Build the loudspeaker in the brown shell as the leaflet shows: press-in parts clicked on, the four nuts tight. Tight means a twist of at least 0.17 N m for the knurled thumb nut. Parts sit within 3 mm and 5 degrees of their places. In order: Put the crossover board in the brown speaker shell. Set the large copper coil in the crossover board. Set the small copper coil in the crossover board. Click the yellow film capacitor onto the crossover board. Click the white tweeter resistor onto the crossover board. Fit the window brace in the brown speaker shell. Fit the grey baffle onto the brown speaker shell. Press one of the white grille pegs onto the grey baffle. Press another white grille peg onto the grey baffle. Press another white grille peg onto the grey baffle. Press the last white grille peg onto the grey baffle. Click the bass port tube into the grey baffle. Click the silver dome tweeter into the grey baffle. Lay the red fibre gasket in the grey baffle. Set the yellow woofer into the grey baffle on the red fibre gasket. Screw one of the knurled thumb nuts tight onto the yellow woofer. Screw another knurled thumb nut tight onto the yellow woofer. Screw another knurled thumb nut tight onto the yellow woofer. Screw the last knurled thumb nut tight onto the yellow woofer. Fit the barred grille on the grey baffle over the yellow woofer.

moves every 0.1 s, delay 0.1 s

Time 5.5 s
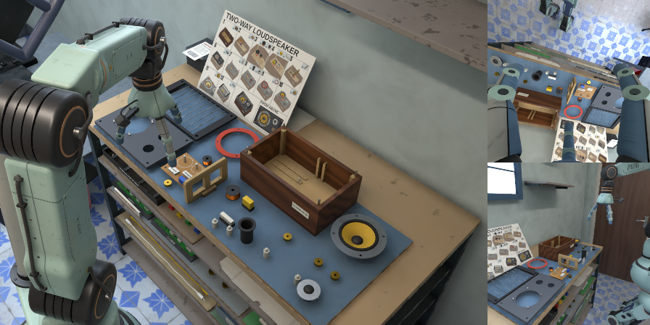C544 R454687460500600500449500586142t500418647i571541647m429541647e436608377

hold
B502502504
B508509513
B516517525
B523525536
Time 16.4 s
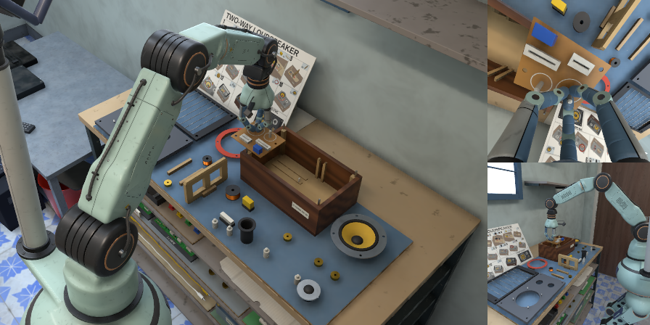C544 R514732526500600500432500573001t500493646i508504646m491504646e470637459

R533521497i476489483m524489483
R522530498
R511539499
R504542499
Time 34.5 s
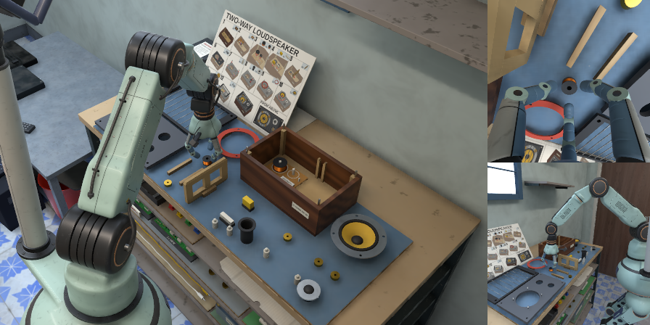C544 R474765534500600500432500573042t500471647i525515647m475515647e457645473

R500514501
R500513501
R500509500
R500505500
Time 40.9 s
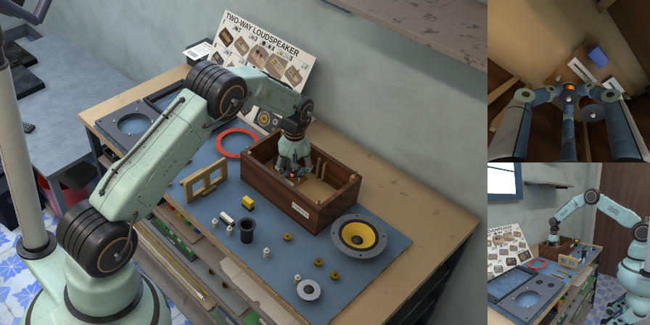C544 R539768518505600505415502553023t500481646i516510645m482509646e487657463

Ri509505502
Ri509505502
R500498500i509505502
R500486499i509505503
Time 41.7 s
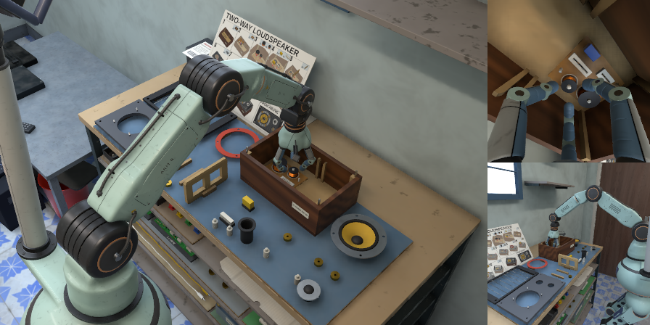C544 R539757517505600505415502553042t500473647i528516648m477514646e485650460

R492472494499517501500i494497499
R488481490499525501500t500501500i498499499m501500500
R484487488499531502500t500505498i493496497m506497498
R483491486499534502500t500501500i498499500m501499500
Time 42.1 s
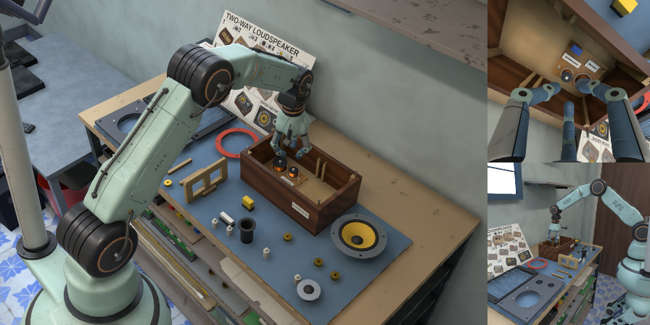C544 R535744514505600503431501572033t500477647i522513646m479512646e480642456

R483494486499536501500t500504498i495497498m504497498
R483496486498536501500t500498501i501501501m498501501
R483497485498536501500
R482498485498536500500
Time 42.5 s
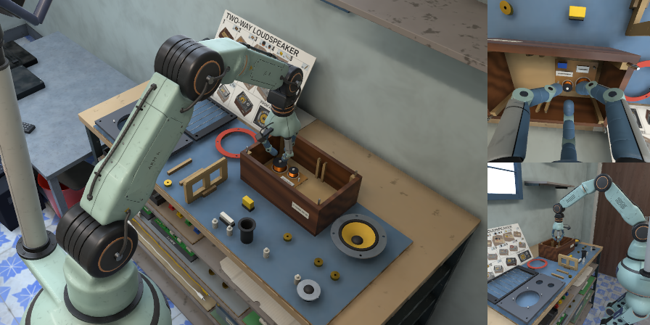C544 R528741508504600499477502597025t500480645i518510645m482510645e476636452

R482497486499536500500
R482497486499536500500t500499500
R483497485498536499500
R483497485498536499500
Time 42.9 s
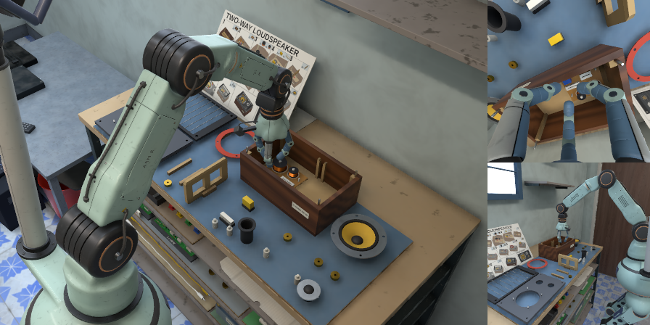C544 R520740502503600496530503595029t500477647i520512646m480511646e472631449

R482497486498536499500
R482497486498536498500
R482498486498536497500
R483502486498535497500
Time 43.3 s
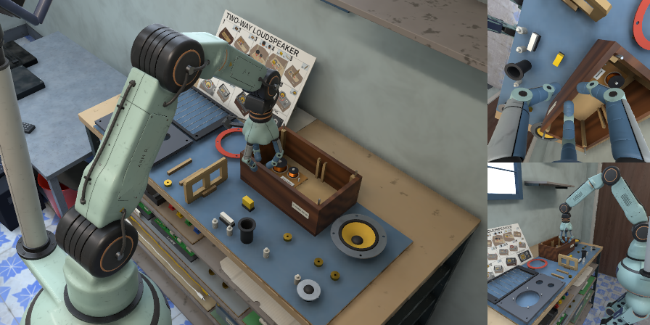C544 R512739495503600492575504566030t500477647i520512646m480511646e467626446

R484506487498533498500
R487511489498528498500
R490516491498522498500
R493527494499515499500
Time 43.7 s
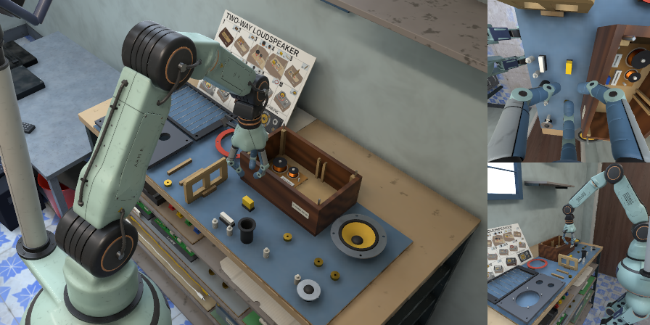C544 R506741490502599488597501524030t500477647i520512646m480511646e465624444

R495536496500509499500
R498539498
R499537500500501500500
R500525500
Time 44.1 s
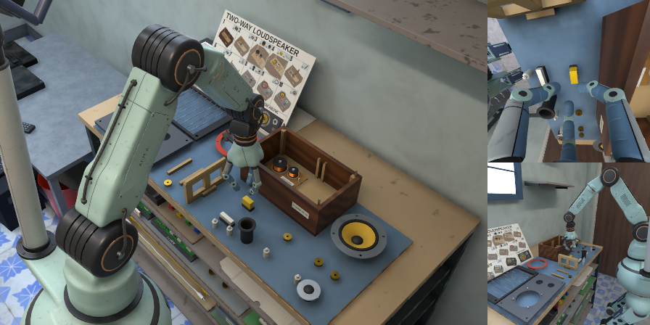C544 R504753488501599487600500509030t500477647i520512646m480511646e468629450

R500511500
R500503500
R500501500
hold
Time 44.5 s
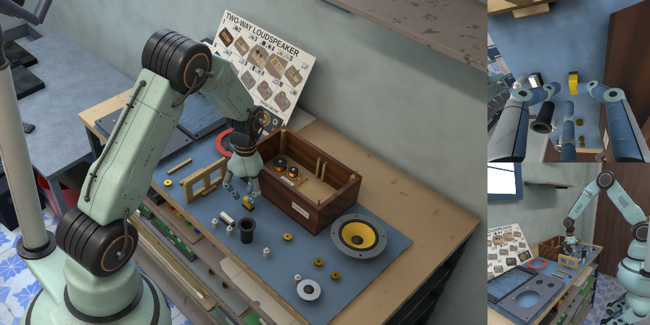C544 R504762488501599487600500509030t500477647i520512646m480511646e471633453

hold
hold
R505502501
R509505501499500499500
R507510500
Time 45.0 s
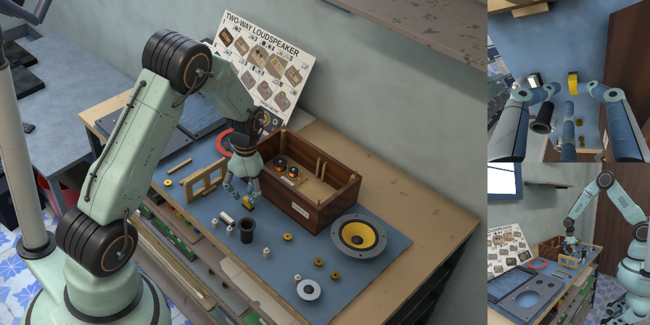C544 R504762488501599487600500509030t500477647i520512646m480511646e471633453

R503513499
R501511499i500500501
R500506500
R500502500
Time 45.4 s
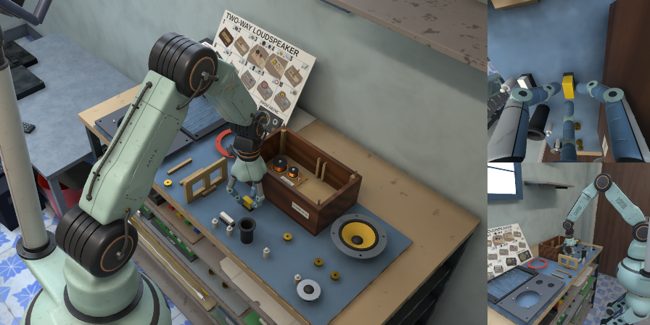C544 R506766488502599486600499509030t500477647i520511646m480511646e474636455

hold
Rt500505500i495497500m503498501
hold
Rt500505500i495497500m504498500
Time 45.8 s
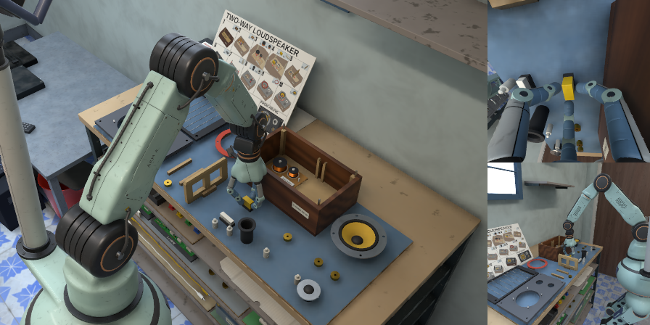C544 R506767488502599486600499509026t500479647i518510647m481511647e474636455

Rt500505500i495497499m505497499
Rt500505500i495497500m505497500
Rt500501499i498499499m502499499
Rt500506497i491495495m508495496
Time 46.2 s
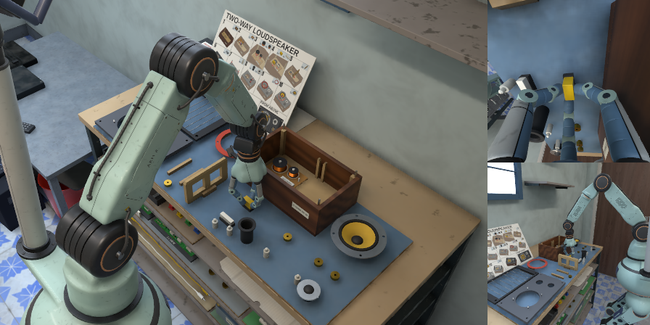C544 R506767488502599486600499509019t500483647i514508648m484509648e474636455

R500501500t500512494i484490490m515491491
Rt500515492i480488487m519490488
Ri481489488m518491489
hold
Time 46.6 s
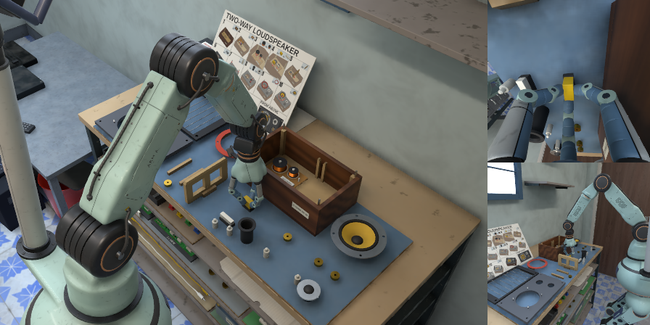C544 R506767488502599486600499509015t500484646i513508646m486508646e474636455

Rm517491490
Ri482488488
R500498500
R500486500
R500472500
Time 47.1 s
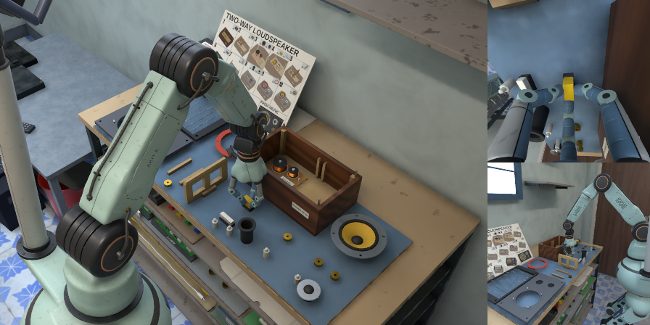C544 R506767488502599486600499509015t500485646i513508646m486508646e474636455

R500459500
R501453501
R504453507
R509458514
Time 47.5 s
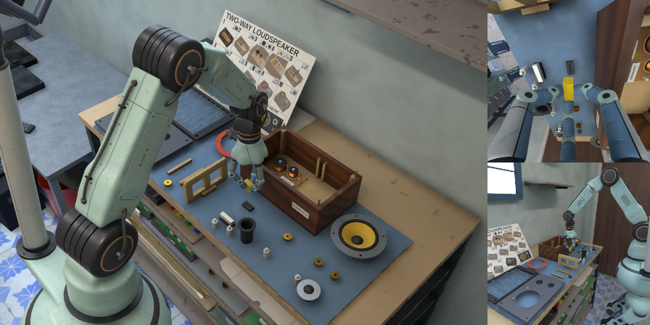C544 R507748488502599486600499509015t500485646i513508646m486507646e468628448

R516469525499500501500
R522481534
R526492540499500501500
R527500541499500501500
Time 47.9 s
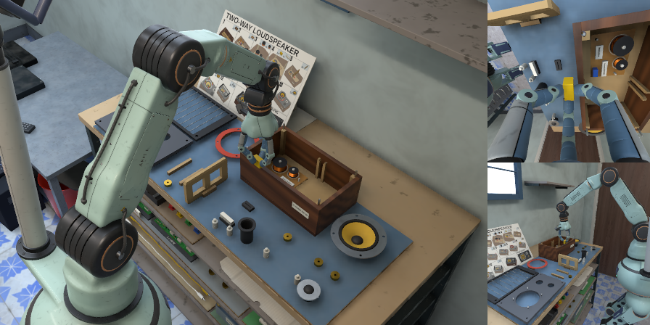C544 R514736500501599485600500509015t500485646i513508646m486507646e468628449

R523512534
R517522525i483487488m517492490
R509532514500499500500
R504538506
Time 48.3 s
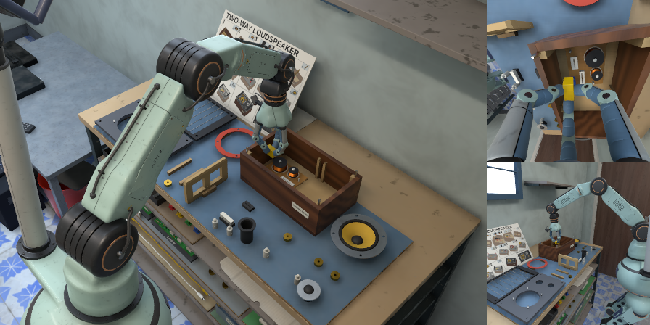C544 R523742513500599484600501509015t500485646i513508646m486508646e476642460

R501540502
R500536500
R500524499
R500511499
